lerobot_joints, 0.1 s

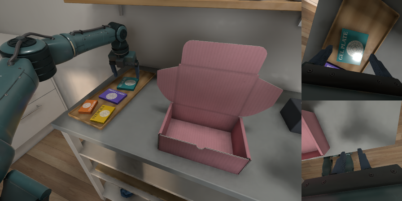R joints 132 55 -116 117 114 -89 54, 381 -236 961, -1 -1 -100, 3 -100 1, 32. L joints 99 38 -101 51 94 -78 24, 647 371 884, 22 4 -97, 20 -98 0, 101. Torso joints 273. Base. Head 22 38. Camera 110 32 1214, 73 29 -62, 37 -93 0
{"right_j1.pos": 131.7, "right_j2.pos": 55.2, "right_j3.pos": -116.0, "right_j4.pos": 116.9, "right_j5.pos": 114.5, "right_j6.pos": -89.1, "right_j7.pos": 54.0, "right_grip.pos": 29, "left_j1.pos": 98.9, "left_j2.pos": 38.4, "left_j3.pos": -101.2, "left_j4.pos": 51.3, "left_j5.pos": 93.8, "left_j6.pos": -77.8, "left_j7.pos": 24.1, "left_grip.pos": 92, "t1.pos": 273.2, "forward.pos": 0.0, "left.pos": 0.0, "turn_left.pos": 0.0, "pan.pos": 21.6, "tilt.pos": 38.0}

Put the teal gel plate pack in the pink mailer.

{"right_j1.pos": 131.6, "right_j2.pos": 55.3, "right_j3.pos": -116.0, "right_j4.pos": 116.9, "right_j5.pos": 114.5, "right_j6.pos": -89.1, "right_j7.pos": 54.0, "right_grip.pos": 29, "left_j1.pos": 98.5, "left_j2.pos": 37.1, "left_j3.pos": -100.8, "left_j4.pos": 49.0, "left_j5.pos": 93.8, "left_j6.pos": -77.5, "left_j7.pos": 23.2, "left_grip.pos": 92, "t1.pos": 273.2, "forward.pos": -0.3, "left.pos": -0.2, "turn_left.pos": 0.0, "pan.pos": 21.5, "tilt.pos": 38.0}
